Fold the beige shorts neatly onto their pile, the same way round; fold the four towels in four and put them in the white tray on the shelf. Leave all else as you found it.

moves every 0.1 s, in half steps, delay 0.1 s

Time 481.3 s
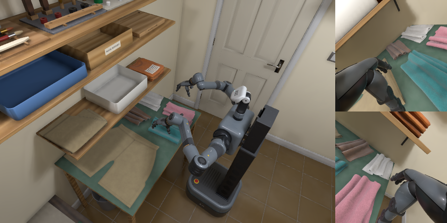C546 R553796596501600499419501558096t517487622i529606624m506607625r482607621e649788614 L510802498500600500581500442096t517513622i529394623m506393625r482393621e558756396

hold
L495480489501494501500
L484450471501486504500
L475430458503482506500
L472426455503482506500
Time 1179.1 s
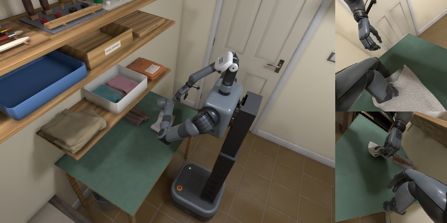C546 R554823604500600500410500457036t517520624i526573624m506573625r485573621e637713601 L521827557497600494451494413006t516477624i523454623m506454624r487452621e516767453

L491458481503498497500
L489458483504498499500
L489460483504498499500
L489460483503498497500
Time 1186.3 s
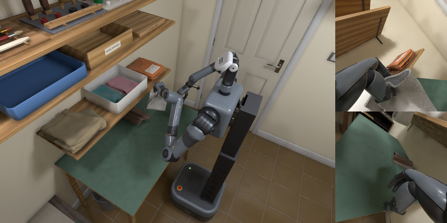C546 R554823604500600500410500457036t517520624i526573624m506573625r485573621e637713601 L500744536474584548537555425006t511474623i523453624m506450626r487451621e524774425

L492456497513478505500
L492456497514478506500
L490456498512480507500
L490456501510480507500
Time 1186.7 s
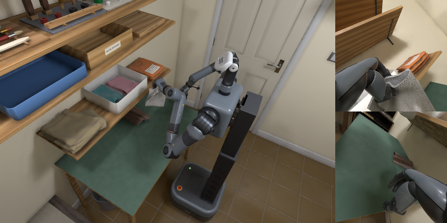C546 R554823604500600500410500457036t517520624i526573624m506573625r485573621e637713601 L498734535462578550546563437005t511473623i523453624m506450626r487450622e525776431

L487454501510482507500
L487452501508484509500
L486454502508484509500t510467488
L484454504510484510500
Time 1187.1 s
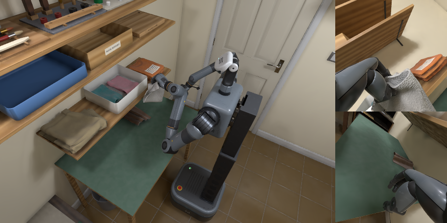C546 R554823604500600500410500457036t517520624i526573624m506573625r485573621e637713601 L495724536452572550549569447005t510473622i523453624m506450626r487450622e522774439

L481452504510484510500
L480450505507484510500
L479450506508484509500
L477450508508484509500t510467488
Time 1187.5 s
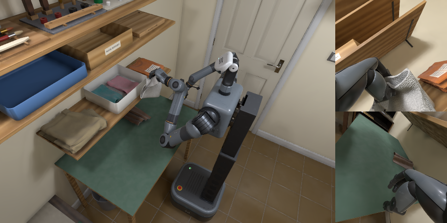C546 R554823604500600500410500457036t517520624i526573624m506573625r485573621e637713601 L490714537441565547550576457005t510473622i523453624m506450626r487450622e519771447

L476450509510484510500
L476450509510484510500e468466524
L476450509508484512500e465462521
L476452509507486510500e464458517
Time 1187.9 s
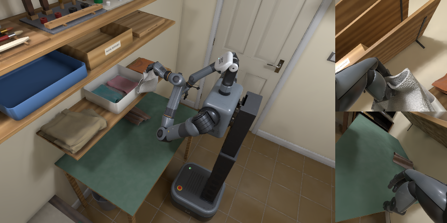C546 R554823604500600500410500457036t517520624i526573624m506573625r485573621e637713601 L484703539431558544548581468005t510473622i523453624m506450626r487450622e514765454

L486470505505492506500e477472508
Le492490500
L501498499
hold
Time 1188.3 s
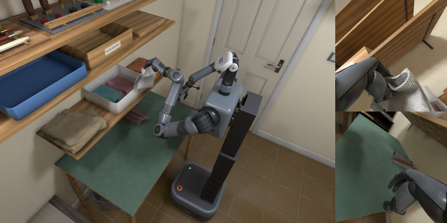C546 R554823604500600500410500457036t517520624i526573624m506573625r485573621e637713601 L481697540427554542547584473005t509473622i523453624m506450626r487450622e509759456

hold
hold
hold
hold
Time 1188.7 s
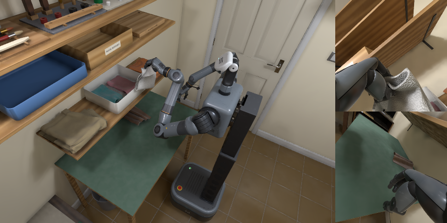C546 R554823604500600500410500457036t517520624i526573624m506573625r485573621e637713601 L482697539427554542547584473005t509473622i523453624m506450626r487450622e509759456

hold
hold
hold
hold
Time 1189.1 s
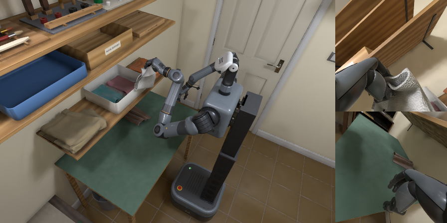C546 R554823604500600500410500457036t517520624i526573624m506573625r485573621e637713601 L482697539427554542547584473005t509473622i523453624m506450626r487450622e509759456

hold
hold
hold
hold
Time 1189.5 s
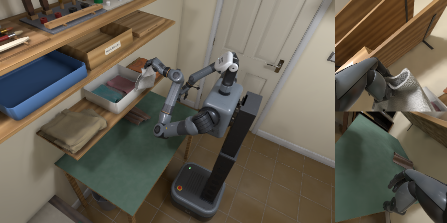C546 R554823604500600500410500457036t517520624i526573624m506573625r485573621e637713601 L482697539427554542547584473005t510473622i523453624m506450626r487450622e509759456

hold
hold
hold
hold
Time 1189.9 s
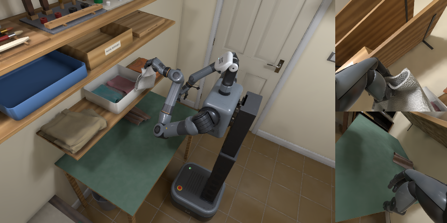C546 R554823604500600500410500457036t517520624i526573624m506573625r485573621e637713601 L482697539427554542547584473005t510473622i523453624m506450626r487450622e509759456

hold
hold
hold
hold
L488492508501494501500
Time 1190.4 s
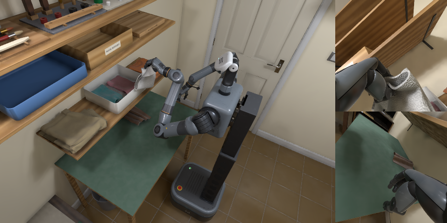C546 R554823604500600500410500457036t517520624i526573624m506573625r485573621e637713601 L482697539427554542547584473005t510473622i523453624m506450626r487450622e509759456

L477484516501486501500
L474482522501484501500
L474484522503486503500
L474486519503486503500e480466513
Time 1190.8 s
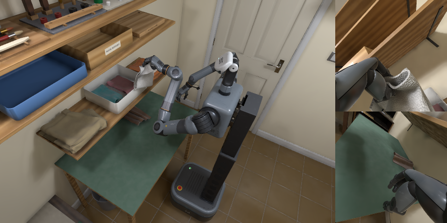C546 R554823604500600500410500457036t517520624i526573624m506573625r485573621e637713601 L478695542424554536548584477005t509473622i523453624m506450626r487450622e508756461

L474486519501486501500e470456509
L473488517500486503500e480462513
L473490517501484504500e492472518
L474492522503484503500
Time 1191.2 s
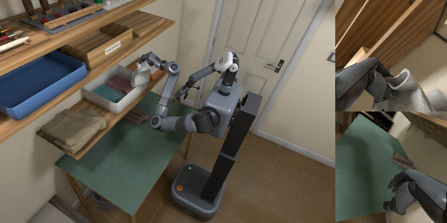C546 R554823604500600500410500457036t517520624i526573624m506573625r485573621e637713601 L471692546419552528549585482005t509473622i523453624m506450626r487450622e504748464

L475494523501486501500
L474496522501488501500e490470515
L470498520501488501500e483462508
L464498520500490500500e488466511
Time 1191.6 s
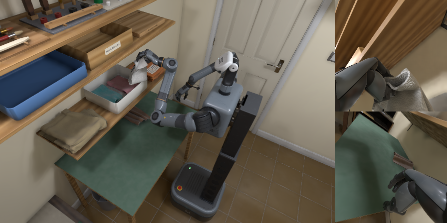C546 R555823604500600500410500457036t517520624i526573624m506573625r485573621e637713601 L466691551416551520549586488005t509473622i523453624m506450626r487450622e503742468

L464500523500492497500e498474516
L465500524500492497500e501478518
L468502524500494497500e497472514
L472502520500494497500e494472508
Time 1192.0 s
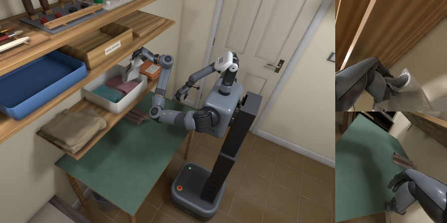C546 R554823604500600500410500457036t517520624i526573624m506573625r485573621e637713601 L458691555415552514551586492005t509473622i523454624m506450626r487450622e502736471

L478502512500492497500e495472510
L489510505499494493500
L497516500498498486500
L503524500498500480500
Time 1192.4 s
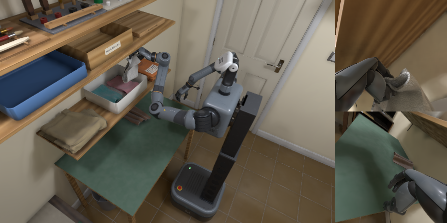C546 R554823604500600500410500457036t517520624i526573624m506573625r485573621e637713601 L453692558417555509554584494005t509473622i523454623m506450626r487450622e501731474

L501530499499500479500
L503532497498500480500
L504528496498502480500
L507524493496502479500
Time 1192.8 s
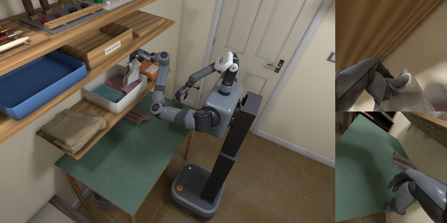C546 R554823604500600500410500457036t517520624i526573624m506573625r485573621e637713601 L453699558426566509566575493005t509473622i523454623m506450626r487450622e503733475

L510522490498502480500
L509514495498502489500
L503504497499500496500
L500500500
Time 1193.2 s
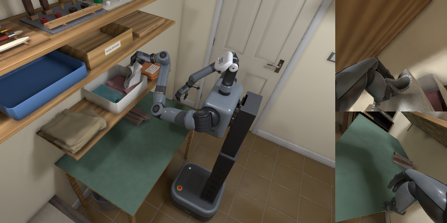C546 R554823604500600500410500457036t517520624i526573624m506573625r485573621e637713601 L456704557435575509575566490005t509474623i523455623m506450626r487450622e504735476

hold
hold
hold
hold
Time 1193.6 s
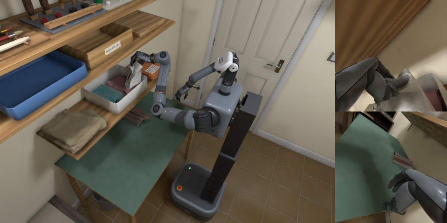C546 R554823604500600500410500457036t517520624i526573624m506573625r485573621e637713601 L455704557435575509575566490005t509474623i523455623m506450626r487450622e504735476

hold
hold
hold
hold
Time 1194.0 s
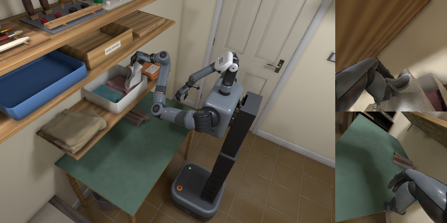C546 R554823604500600500410500457036t517520624i526573624m506573625r485573621e637713601 L455704557435575509575566490005t509474623i523455623m506450626r487450622e504735476

hold
hold
hold
hold
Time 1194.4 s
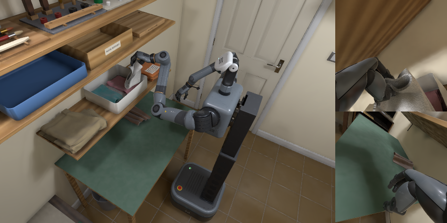C546 R554823604500600500410500457036t517520624i526573624m506573625r485573621e637713601 L455704557435575509575566490005t509474623i523455623m506450626r487450622e504735476

L497514500499496493500
L496528501499492484500
L494532503498494483500
L491532503498498483500
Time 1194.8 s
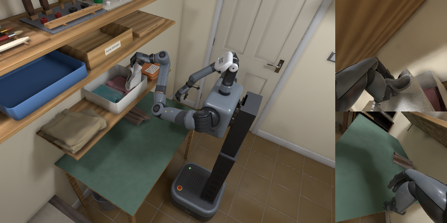C546 R554823604500600500410500457036t517520624i526573624m506573625r485573621e637713601 L455707557439579507578562492005t509474623i523455623m506450626r487450622e505735477

L486530502498504483500
L483528502498508486500e496502493
L479524504498510489500e486496485
L474520505499510490500e481490480
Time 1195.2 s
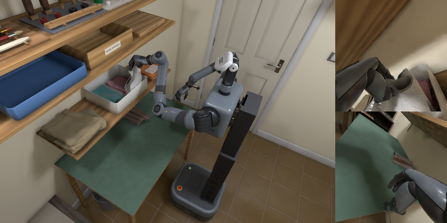C546 R554823604500600500410500457036t517520624i526573624m506573625r485573621e637713601 L453714558448585506585552489005t509474623i523455623m506451625r487451621e506736478

L470516509499512493500e478484479
L469516510499512493500e478482477
L470518509499510493500e486490483
L471518508500510494500
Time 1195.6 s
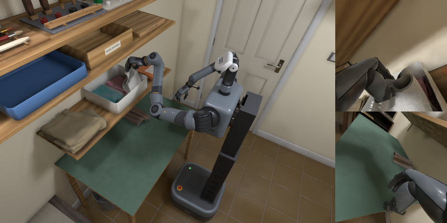C546 R554823604500600500410500457036t517520624i526573624m506573625r485573621e637713601 L447718560454588509587547482005t510474623i523455623m506451625r487451621e502733473

L473518509500510494500
L473522509499508496500
L473520509499508496500
L473522509499508496500
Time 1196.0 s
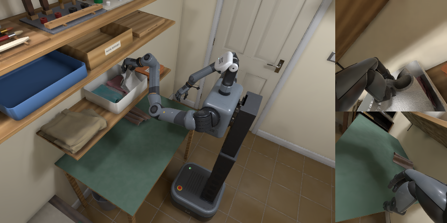C546 R554823604500600500410500457036t517520624i526573624m506573625r485573621e637713601 L441723562458590511587543475005t510474623i523455623m506451625r487451621e501733472

L474520508499508496500
L476522509499508496500
L476522509499508496500
L476522509499508496500
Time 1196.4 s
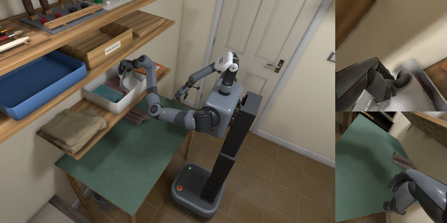C546 R554823604500600500410500457036t517520624i526573624m506573625r485573621e637713601 L435728564462592513587540470005t510474623i523455623m506451625r487451621e501732472

L474522508500508497500
L474522508500508497500
L476524506500506497500
L477524508500506497500
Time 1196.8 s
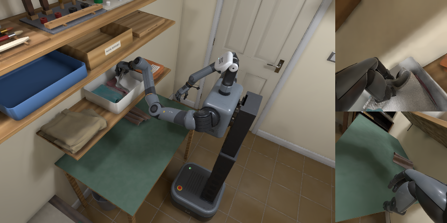C546 R554823604500600500410500457036t517520624i526573624m506573625r485573621e637713601 L430733565465593514586537464005t511474623i523455623m506451625r487451621e501731473

L477526508499506499500
L477524508499506499500
L477524508500506497500
L477524508500506497500
